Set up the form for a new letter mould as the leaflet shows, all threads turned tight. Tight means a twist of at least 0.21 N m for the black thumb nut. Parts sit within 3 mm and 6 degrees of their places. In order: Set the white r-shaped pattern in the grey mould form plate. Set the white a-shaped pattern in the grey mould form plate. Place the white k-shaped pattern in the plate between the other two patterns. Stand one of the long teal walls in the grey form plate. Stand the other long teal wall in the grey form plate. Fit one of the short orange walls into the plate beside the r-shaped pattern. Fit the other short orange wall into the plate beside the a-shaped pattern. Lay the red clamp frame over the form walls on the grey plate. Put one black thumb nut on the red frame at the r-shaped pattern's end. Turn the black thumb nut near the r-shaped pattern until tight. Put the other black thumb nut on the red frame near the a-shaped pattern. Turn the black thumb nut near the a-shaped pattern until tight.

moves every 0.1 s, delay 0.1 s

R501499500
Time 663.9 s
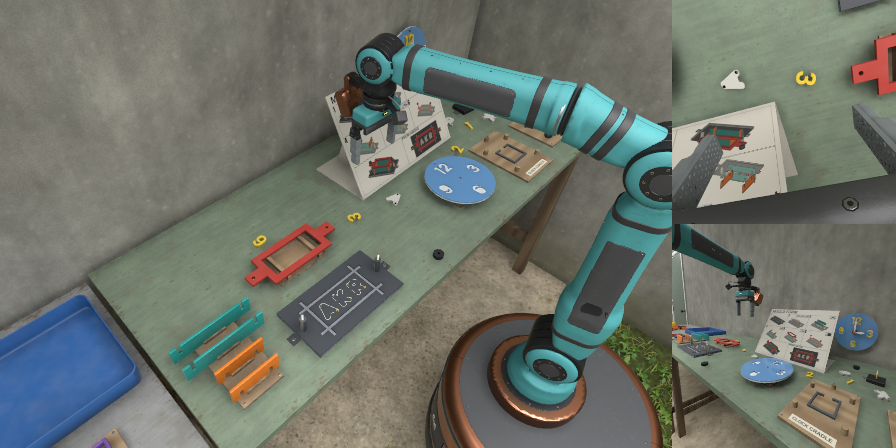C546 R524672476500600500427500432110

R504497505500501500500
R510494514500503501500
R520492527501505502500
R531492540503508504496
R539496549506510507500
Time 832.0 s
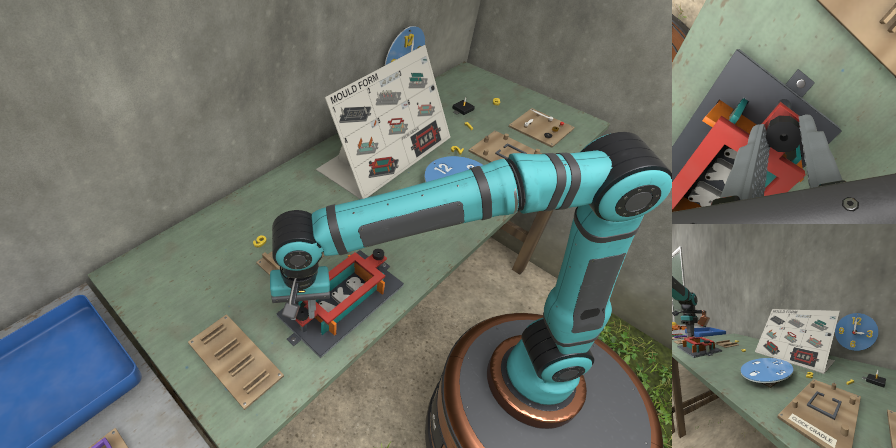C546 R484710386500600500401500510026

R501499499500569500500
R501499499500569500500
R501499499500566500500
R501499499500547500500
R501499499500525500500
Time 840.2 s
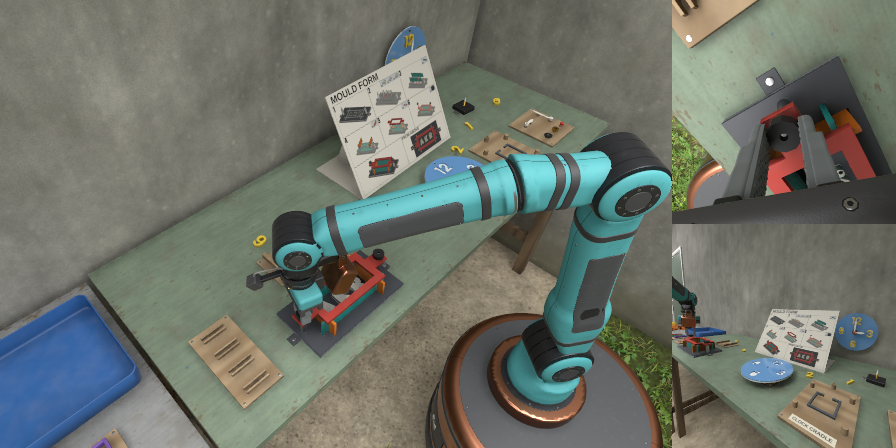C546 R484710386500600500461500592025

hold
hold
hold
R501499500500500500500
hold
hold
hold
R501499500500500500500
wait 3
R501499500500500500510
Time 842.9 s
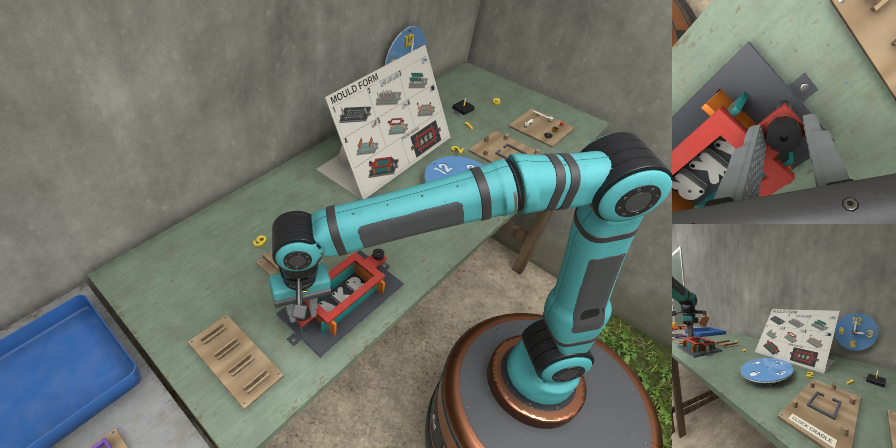C546 R484710386500600500408500462033

R502499500500434500500
R502498500500434500500
R501498500500434500500
R501498500500435500500
R501498500500434500500
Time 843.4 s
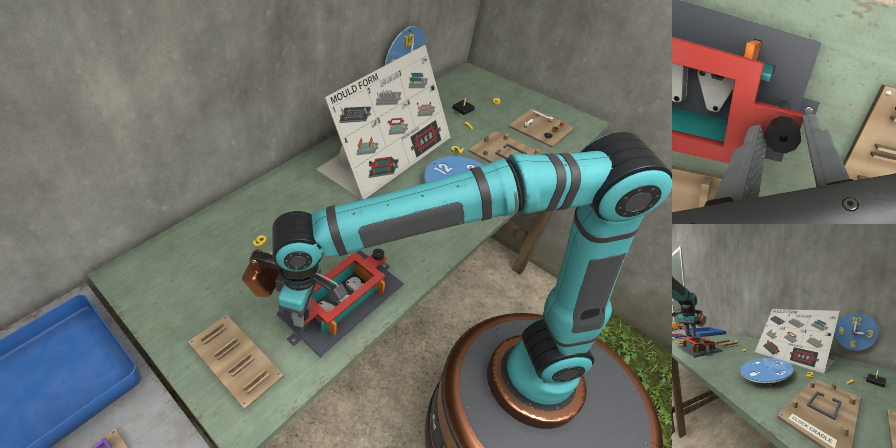C546 R484710386500600500490500401033

R501499500500434500500
R501499500500434500500
R501499500500435500500
R501498500500435500500
R502498500500434500500
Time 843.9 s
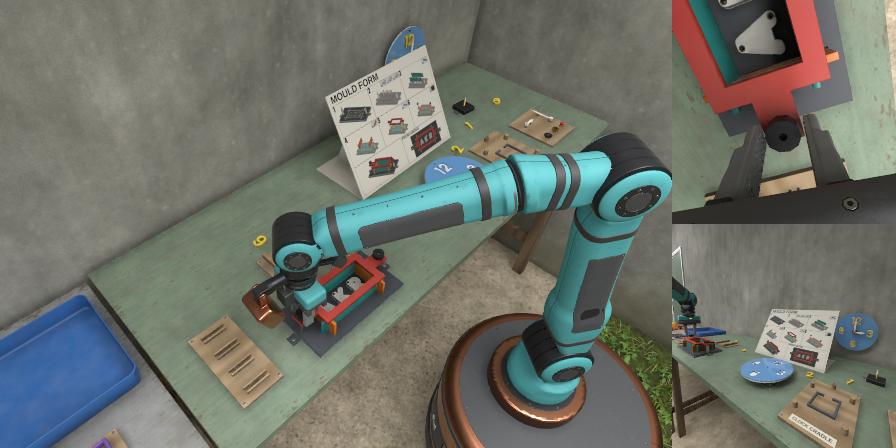C546 R484710386500600501577500436033

R502498500499434500500
R502499500500434500500
R501499500500434500500
R501499500500434500500
R501498500500434500500
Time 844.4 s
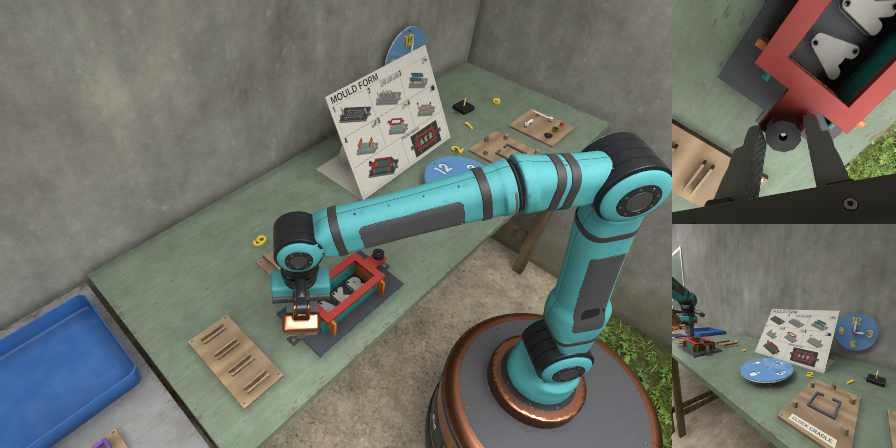C546 R484710386500600500598500519033

R501498500500435500500
R501498500500436500500
R501499500500452500500
R501499500500473500500
hold
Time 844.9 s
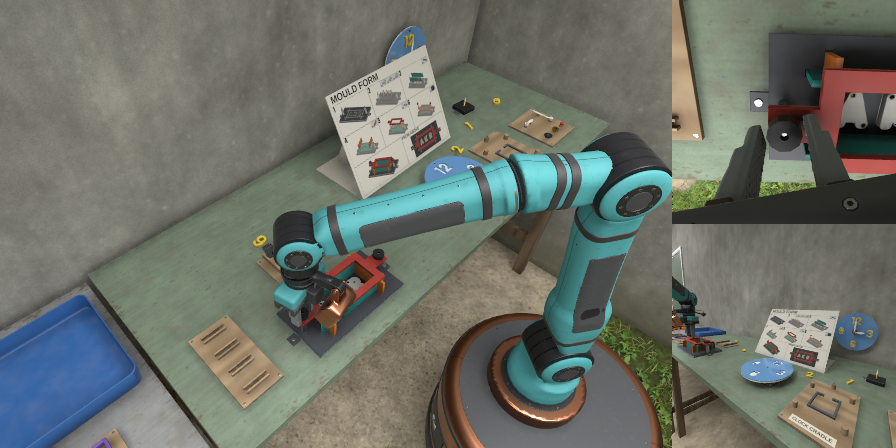C546 R484710386500600500547501588033

R501498500500498500483
hold
hold
R501498499500501500500
R501498499500502500500
R501498499500518500500
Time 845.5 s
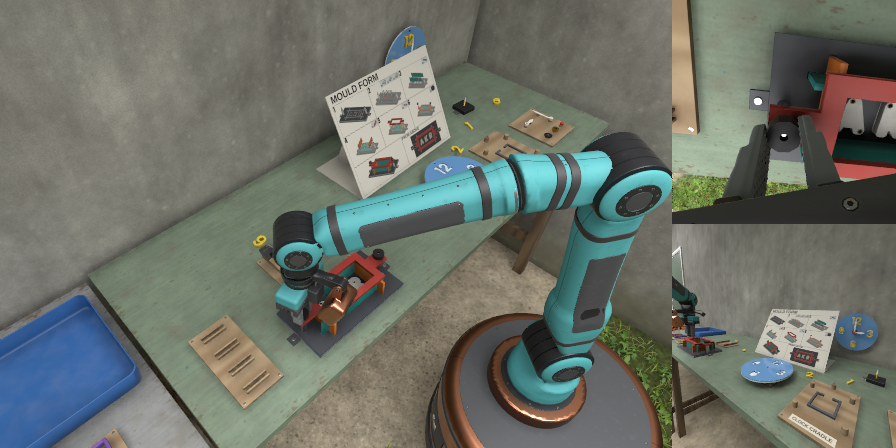C546 R484710386500600500544500590025

R501498499500539500500
R501498499500557500500
R501498499500564500500
R501498500500566500500
R501498500500567500500
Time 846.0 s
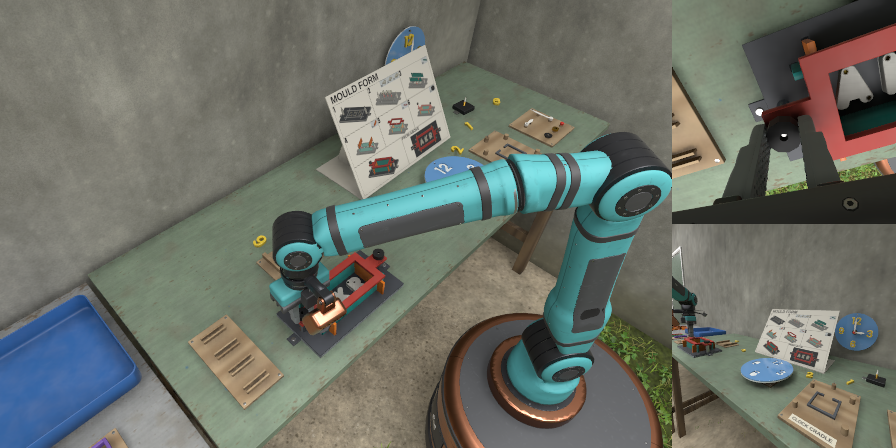C546 R484710386500600500584500554025

R501498500500567500500
R501498499500566500500
R501498499500566500500
R501498499500566500500
R501498499500566500500
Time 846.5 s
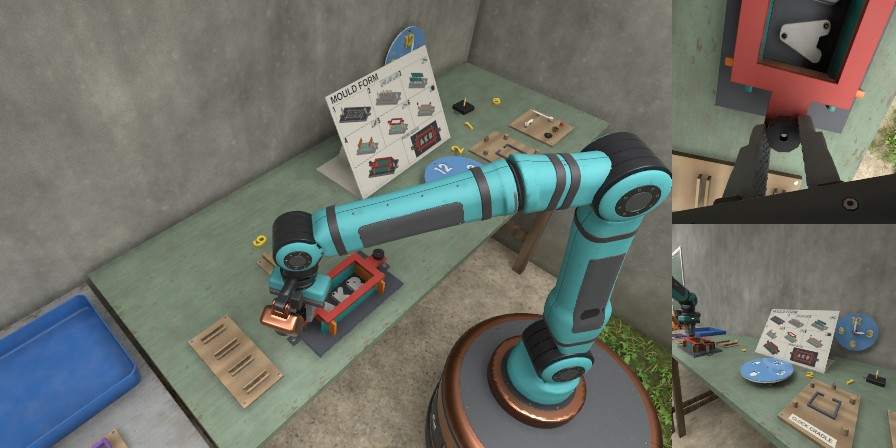C546 R484710386500600500591500459025

R501498499500566500500
R501498499500566500500
R501499499500566500500
R501498499500565500500
R501498499500565500500
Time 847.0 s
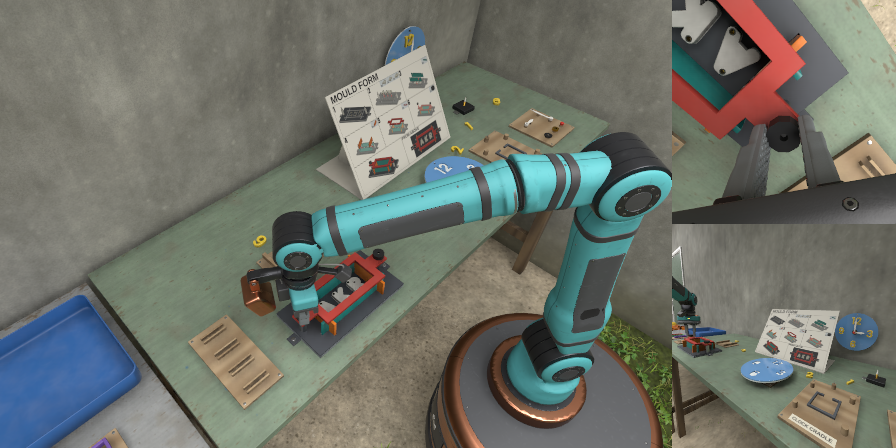C546 R484710386500600500516500401025

R501498499500566501500
R501498499500566501500
R501498499500566501500
R501498499500566501500
R501498499500566501500
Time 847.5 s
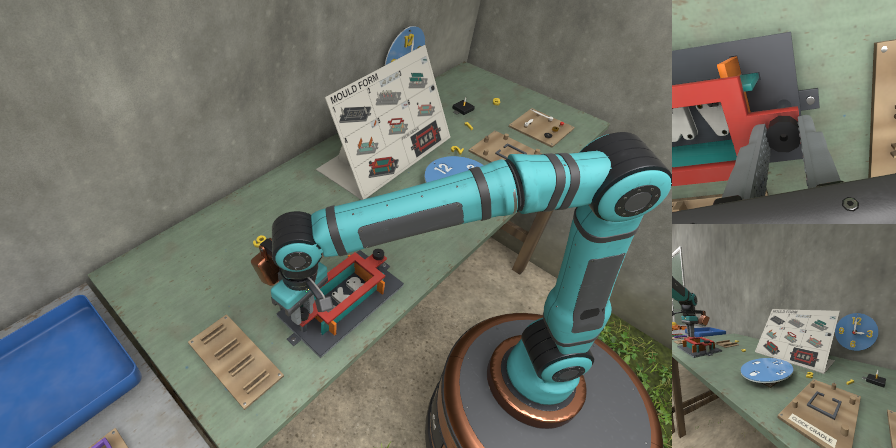C546 R484710386500600500427501431025

R501498499500566501500
R501498499500566501500
R501498499500566501500
R501498499500566501500
R501498499500565501500
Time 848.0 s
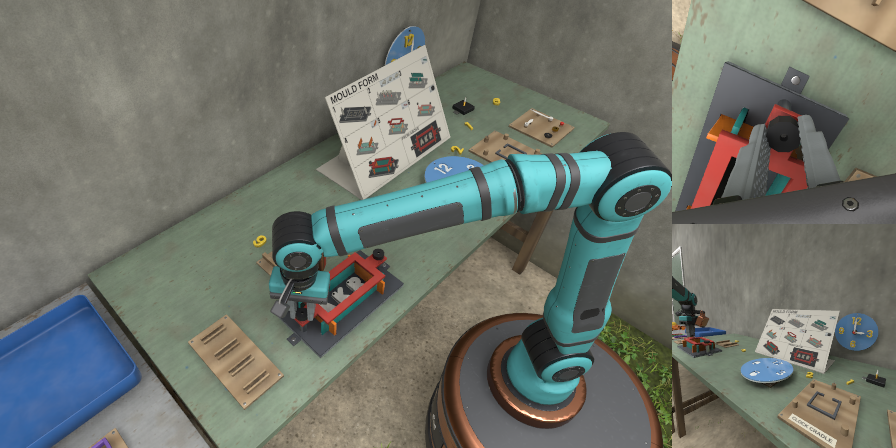C546 R484710386500600500403500523025

R501498499500565501500
R501498499500564501500
R501498499500549501500
hold
R501498499500510501500
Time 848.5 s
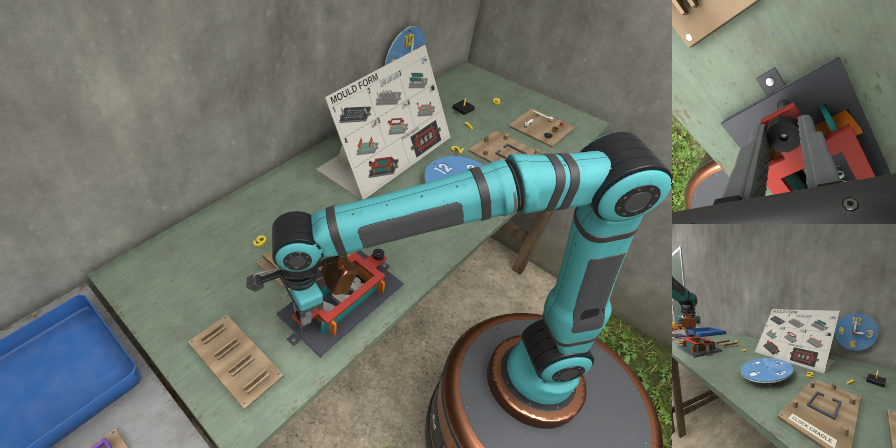C546 R484710386500600500460500592025

hold
hold
R501499500500500500500
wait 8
R501499500500500500510
R501499500500500500508
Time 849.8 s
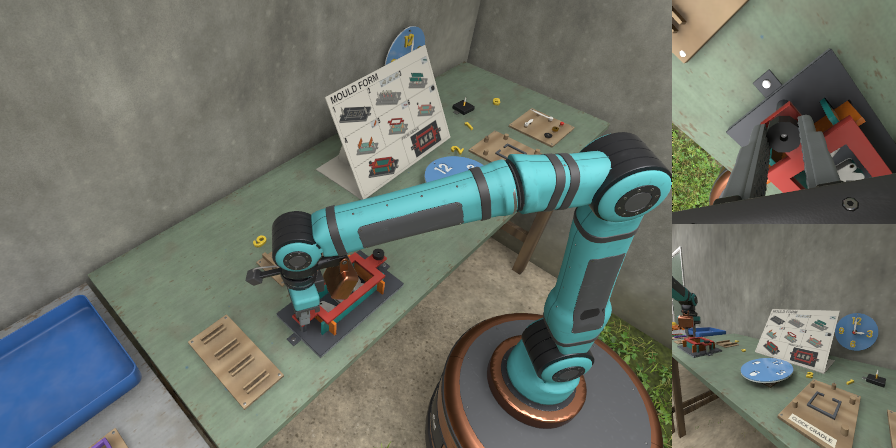C546 R484710386500600500468500595025

hold
hold
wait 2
R502498500500490501500
R502498499500470501500
R502498499500451501500
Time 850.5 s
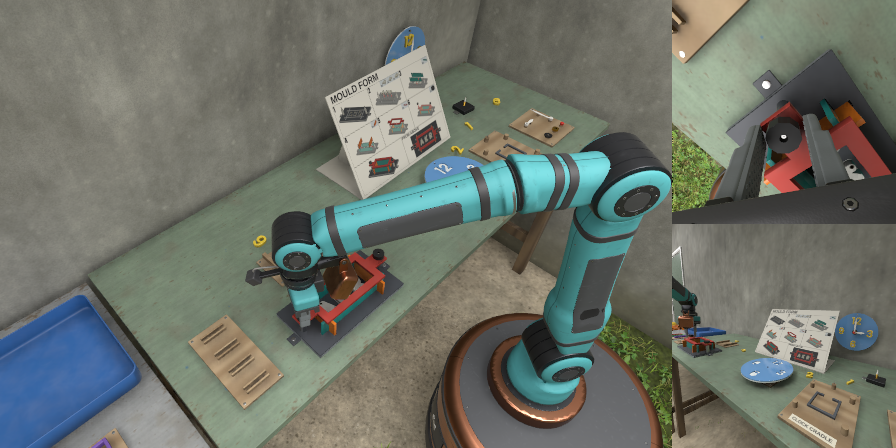C546 R484710386500600500463500593033

R501498499500440500500
R501498500500436500500
R501498500500435500500
R501498500500434500500
R501499500500434500500
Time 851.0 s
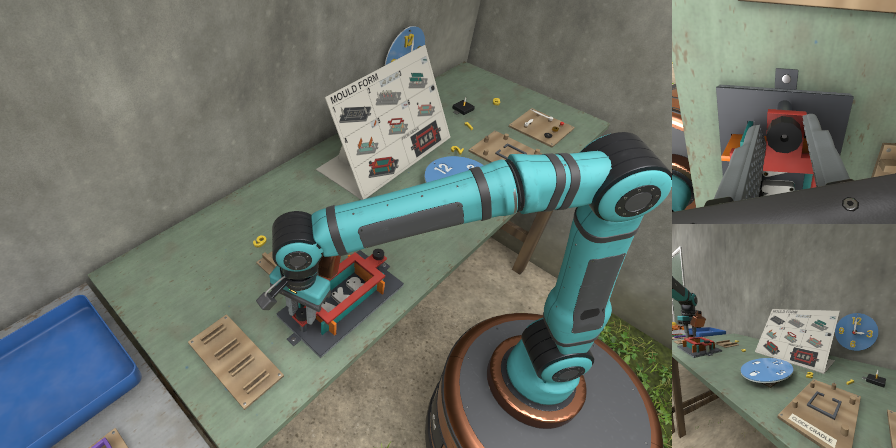C546 R484710386500600500405500530033

R501499500500434501500
R502499500500434501500
R502498500500434501500
R502498500500434500500
R501498500500435500500
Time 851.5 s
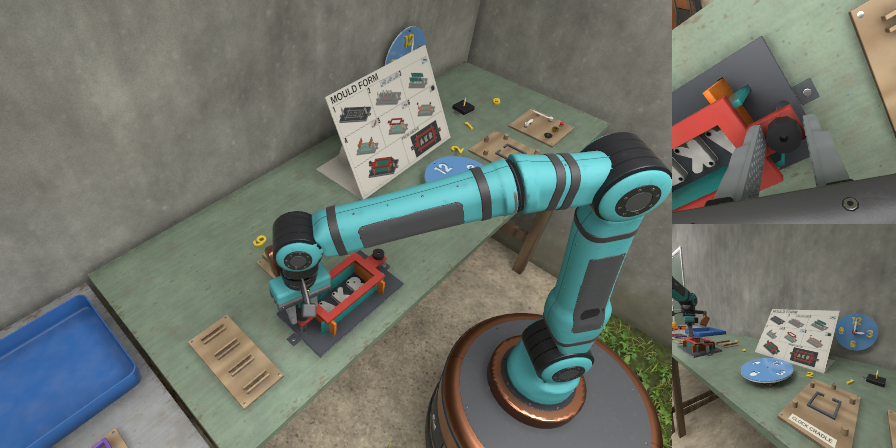C546 R484710386500600500417500445033

R501499500500435500500
R501499500500434501500
R501499500500434501500
R501498500500434500500
R501498500500434500500
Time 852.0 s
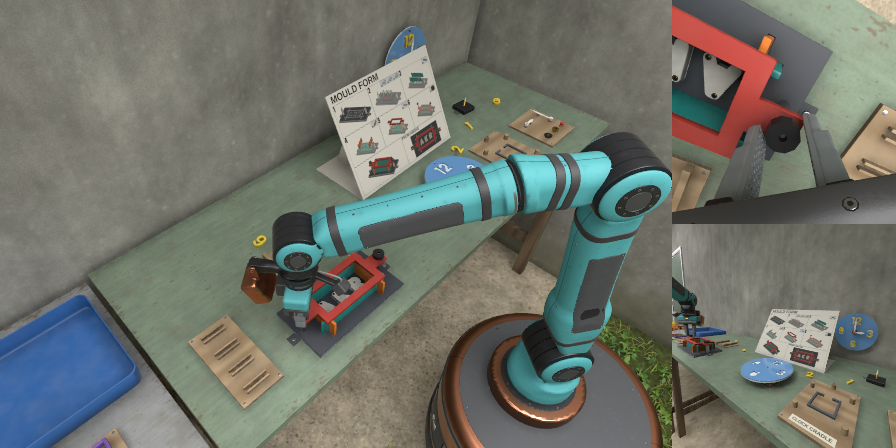C546 R484710386500600500500500400033

R501498500500434500500
R502499500500434500500
R502498500500435500500
R501499500500435500500
R501498500500435500500
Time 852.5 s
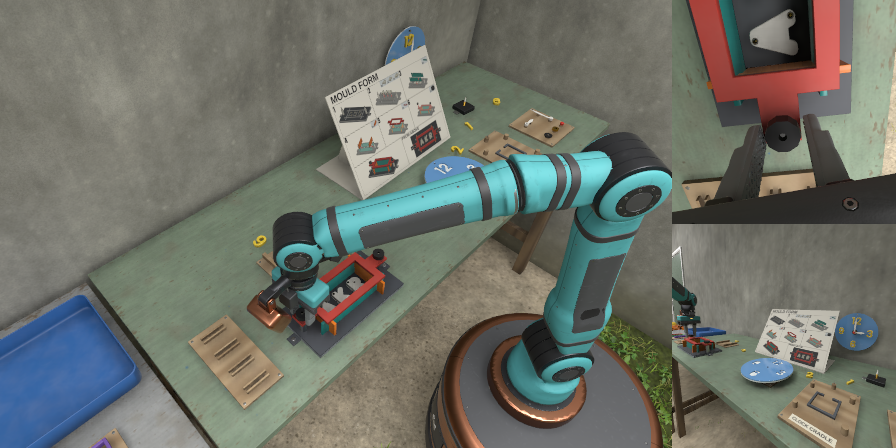C546 R484710385500600500583500444033

R501499500500434500500
R501498500500434500500
R501499500500434500500
R501498500500434500500
R502499500500434500500
